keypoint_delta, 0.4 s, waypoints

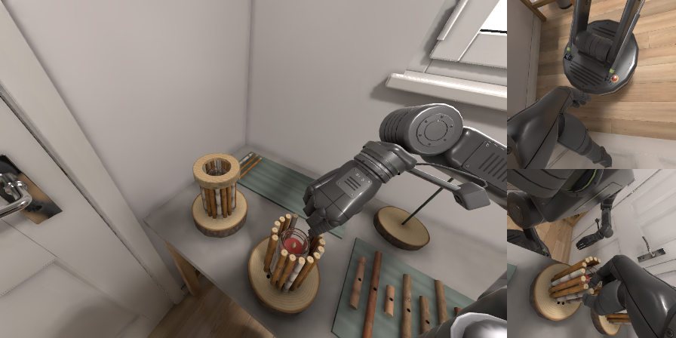R 144 301 187, -14 98 12, -81 -4 -58, 2, tips 15 35 124, 16 59 126, 7 45 63, -10 42 56, -22 41 51. L -299 632 -63, -48 88 -4, -88 -48 2, 96, tips 15 12 123, 21 -106 124, 4 -106 125, -13 -107 122, -28 -104 102. Base. Head -24 32. Camera 1272, 4 65 76, 100 -7 0

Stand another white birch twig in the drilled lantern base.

R500500500504500503496500497t500497500i499504500m500500500r500500500l500500500 L500500500500500500500500500 B500500500
